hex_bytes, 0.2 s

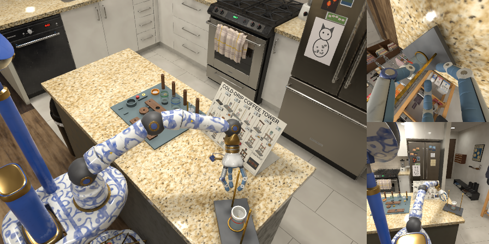R 204 1038 714, 2 79 -61, 84 31 44, 40, tips 0 -28 146, 24 14 146, -24 14 147. Base. Camera 1163, 0 68 73, 100 0 0

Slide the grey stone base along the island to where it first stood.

8017FE866800800800BE380082D7FD7DE7F68018287ED808800800800
